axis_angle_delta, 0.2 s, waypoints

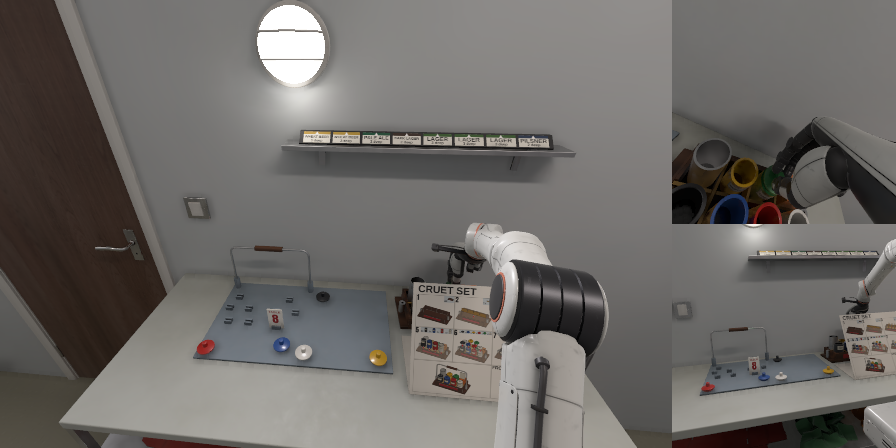R 826 -178 133, 3 -2 -100, 98 -22 3, 4, tips 21 54 177, 33 78 178, 9 80 178, -15 61 79, -31 60 72. Base. Camera 33 163 785, 87 7 -49, 8 -100 0

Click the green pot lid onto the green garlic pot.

position: 0.0 0.0 -0.3; rotation: -0.73 0.68 0.01 0.6; gripper: 0.0; thumb: 0.0 0.9 -0.3; index: -0.1 -0.4 -0.2; middle: 0.0 -0.6 -0.3; ring: 0.0 0.0 0.0; little: 0.1 -0.1 0.0
base: 0.0 0.0 0.0
